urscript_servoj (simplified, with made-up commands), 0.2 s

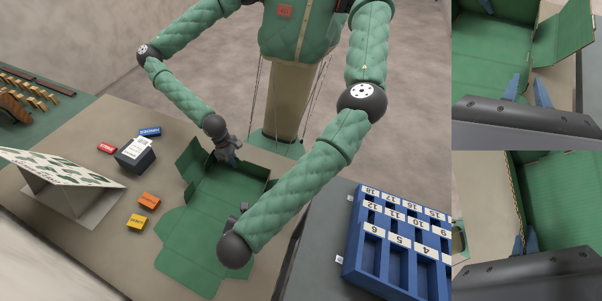R joints 61 40 -84 107 -106 61 -25, 691 -31 27, 1 42 -91, 100 -1 1, 3. L joints 80 10 -108 37 120 -107 25, 911 116 67, -67 -3 -74, 1 100 -4, 30. Torso joints 750. Base. Camera 1186 187 781, -56 -30 -77, -43 90 -3
right: servoj([1.0608, 0.6971, -1.4632, 1.8710, -1.8435, 1.0646, -0.4388])
right: rq_move(249)
left: servoj([1.3994, 0.1757, -1.8905, 0.6433, 2.0936, -1.8652, 0.4290])
left: rq_move(185)
set_torso([0.750])
set_base([0.000, 0.000, 0.0000])

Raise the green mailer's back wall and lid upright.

right: servoj([1.0644, 0.6978, -1.4604, 1.8727, -1.8326, 1.0694, -0.4391])
right: rq_move(254)
left: servoj([1.4054, 0.1684, -1.9145, 0.6328, 2.1093, -1.8725, 0.4246])
set_torso([0.745])
set_base([0.000, 0.000, -0.0005])
